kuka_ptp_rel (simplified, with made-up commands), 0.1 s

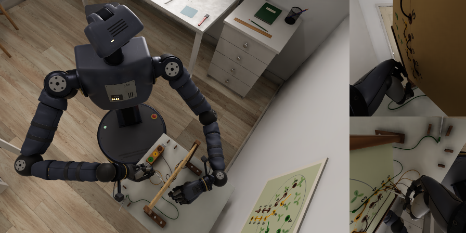R joints 63 36 -72 112 -94 53 -31, 457 65 850, -6 99 -9, 14 -8 -99, 0, tips 17 37 107, 20 51 109, 7 45 65, -10 41 58, -22 41 52. L joints 39 32 -31 72 126 -70 -61, 562 110 821, -13 -77 -62, -33 63 -70, 7, tips 17 -31 107, 18 -64 108, 6 -43 74, -10 -40 66, -21 -39 59. Torso joints 550. Base. Camera 645 14 1791, -40 20 -89, 28 96 9

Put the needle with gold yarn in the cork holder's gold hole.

R: PTP_REL {A1 -1.09, A2 1.50, A3 2.30, A4 0.64, A5 3.18, A6 -1.85, A7 -5.71}
R: GRIP(0.1)
L: PTP_REL {A1 -0.71, A2 1.98, A3 1.67, A4 1.73, A5 1.35, A6 -0.67, A7 1.38}
L: GRIP(7.3)
